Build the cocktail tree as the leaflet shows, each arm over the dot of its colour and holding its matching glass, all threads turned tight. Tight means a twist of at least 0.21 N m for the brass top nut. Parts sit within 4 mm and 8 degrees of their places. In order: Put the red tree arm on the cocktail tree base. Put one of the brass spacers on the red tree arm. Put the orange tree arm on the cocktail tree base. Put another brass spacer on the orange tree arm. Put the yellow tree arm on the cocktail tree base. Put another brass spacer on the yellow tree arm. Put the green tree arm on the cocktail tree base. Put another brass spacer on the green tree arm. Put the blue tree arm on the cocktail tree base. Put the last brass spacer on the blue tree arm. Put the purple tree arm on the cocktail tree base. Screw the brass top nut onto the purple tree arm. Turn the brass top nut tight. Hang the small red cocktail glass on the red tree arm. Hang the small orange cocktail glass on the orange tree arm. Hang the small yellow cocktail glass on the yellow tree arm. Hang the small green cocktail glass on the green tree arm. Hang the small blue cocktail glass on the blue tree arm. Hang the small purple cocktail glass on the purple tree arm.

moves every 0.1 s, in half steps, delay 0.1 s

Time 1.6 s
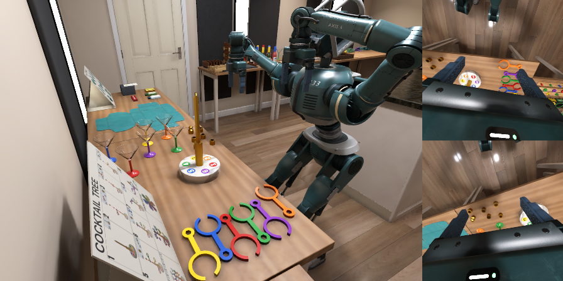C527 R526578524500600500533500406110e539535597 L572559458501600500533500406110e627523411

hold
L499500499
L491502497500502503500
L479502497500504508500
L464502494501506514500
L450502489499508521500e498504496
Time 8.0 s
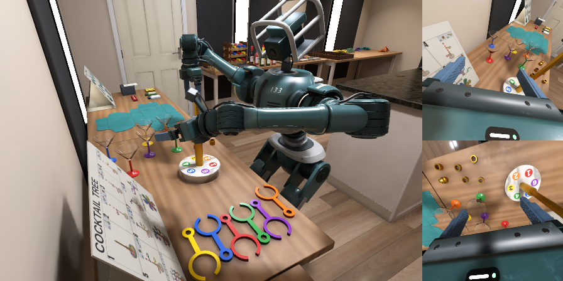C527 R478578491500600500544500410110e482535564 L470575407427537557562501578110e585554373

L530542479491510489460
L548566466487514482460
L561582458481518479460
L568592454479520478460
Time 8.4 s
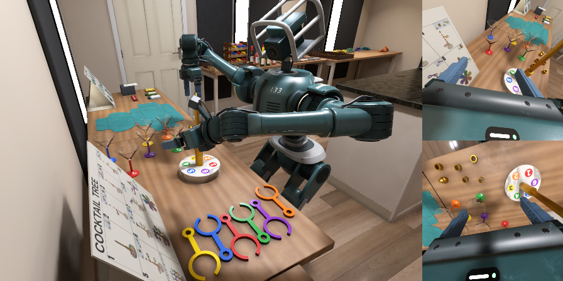C527 R478578491500600500544500410110e482535564 L475583403434545559567501574097e587556372

L570594451479520478460
L569592449477520478460
L570592451475520480460
L570592451474520481467e520528494
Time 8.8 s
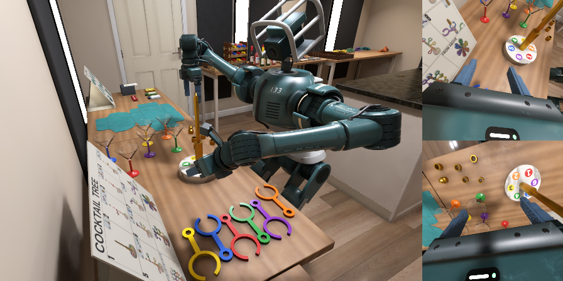C527 R478578491500600500544500410110e482535564 L488600394448561560576500565065e591560370

L570592448474520481500
L567588448475520482500
L563582452477518484500
L550566461480514489500e511520497
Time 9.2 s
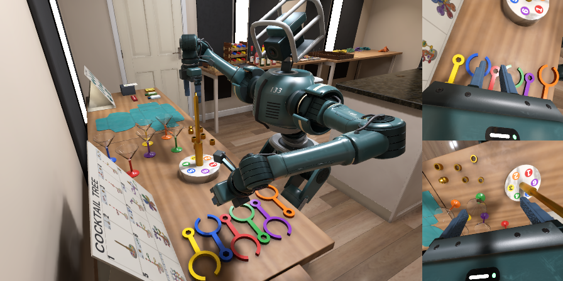C527 R478578491500600500544500410110e482535564 L505622382469579552586500551028e595565369

L536546473486510492500e508520497
L519524485491506495500
hold
hold
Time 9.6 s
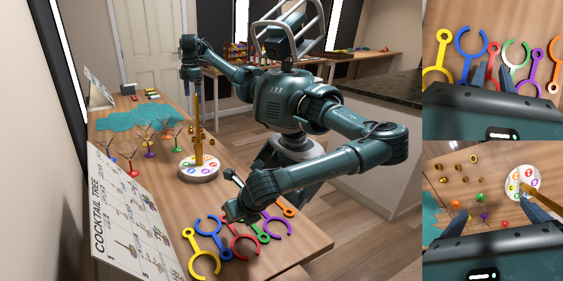C527 R478578491500600500544500410110e482535564 L514632376478586545590500544028e597568369

hold
hold
L499516501
L497534500
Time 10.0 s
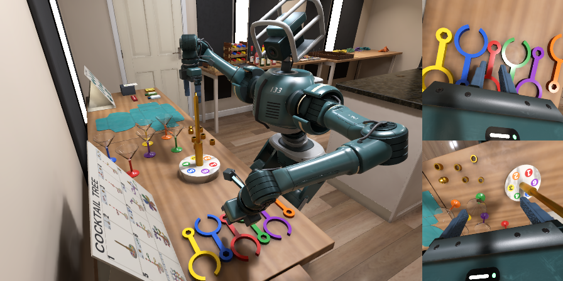C527 R478578491500600500544500410110e482535564 L513633376478587545590500544028e597568369

L499542499
L499540499
L500534500
L500524500
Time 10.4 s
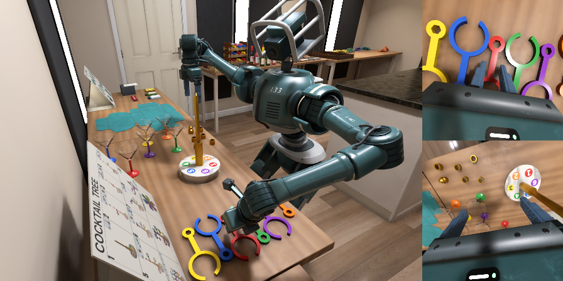C527 R478578491500600500544500410110e482535564 L513641376478587545590500544028e595571368

L500512500
L500504500
hold
L500500500500502500472
hold
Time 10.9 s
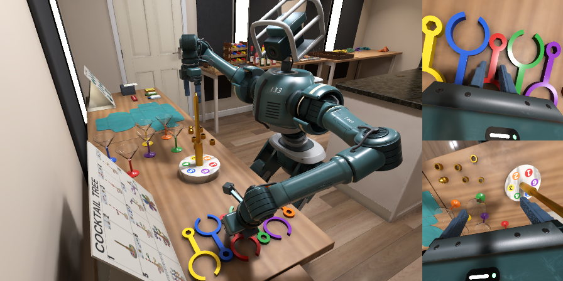C527 R478578491500600500544500410110e482535564 L513643376478587545590500544028e594572368

L500500500500500500500
hold
hold
hold
